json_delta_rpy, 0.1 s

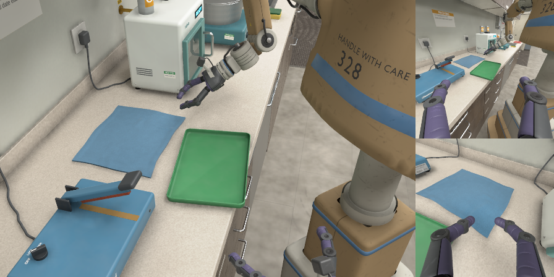R 210 -575 79, 78 -26 -57, -29 -96 5, 36, tips 0 -27 146, 0 26 146. L 377 115 242, -23 -95 -20, -97 22 7, 126, tips 0 75 146, 0 -74 147. Camera 671 411 765, -39 -69 -61, -87 49 0

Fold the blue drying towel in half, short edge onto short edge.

{"right": {"position": {"x": -3.0, "y": -1.7, "z": -0.7}, "rotation": {"roll": 0.5, "pitch": 0.3, "yaw": -0.9}}}
